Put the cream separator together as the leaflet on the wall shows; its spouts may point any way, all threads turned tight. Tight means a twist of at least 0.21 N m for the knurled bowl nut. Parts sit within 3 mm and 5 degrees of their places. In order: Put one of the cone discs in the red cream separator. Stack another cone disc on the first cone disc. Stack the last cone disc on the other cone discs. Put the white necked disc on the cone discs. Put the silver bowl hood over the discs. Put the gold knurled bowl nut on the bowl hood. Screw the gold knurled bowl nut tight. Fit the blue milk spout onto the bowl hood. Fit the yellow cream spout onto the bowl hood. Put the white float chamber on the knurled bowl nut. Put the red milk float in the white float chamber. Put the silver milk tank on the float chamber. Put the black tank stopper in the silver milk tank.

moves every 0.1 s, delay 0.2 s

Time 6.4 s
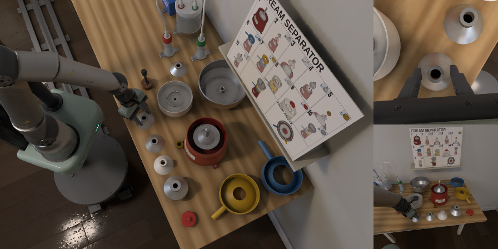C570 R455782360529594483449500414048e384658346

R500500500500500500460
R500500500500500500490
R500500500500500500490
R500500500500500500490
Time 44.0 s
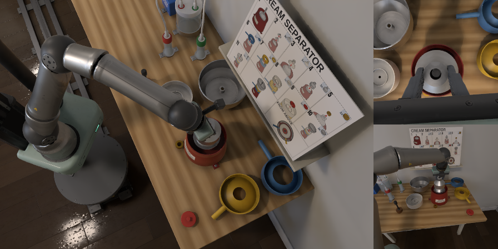C570 R516735335536591520548500412038e414672363

R499518500
R499514500
R500508500
R500504500
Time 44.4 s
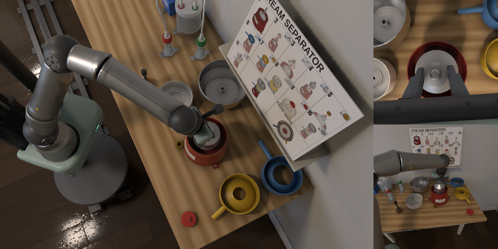C570 R516743335536591520548500412038e415673364

R500501500500500501520
hold
hold
R500500500
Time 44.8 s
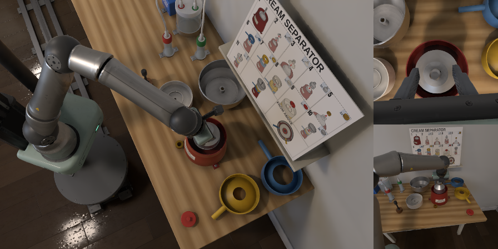C570 R516744335535592519548500412059e416674364

hold
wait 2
R498492499
R496484498499499499500
R491481496497495499500
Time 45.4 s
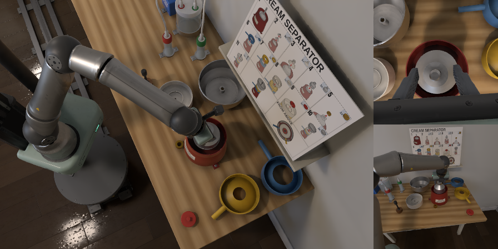C570 R516744335535592519548501412058e416674364

R487483495495489498500
R485488494490477496500
R485494494485466494500
R485498495483461493500e482489489
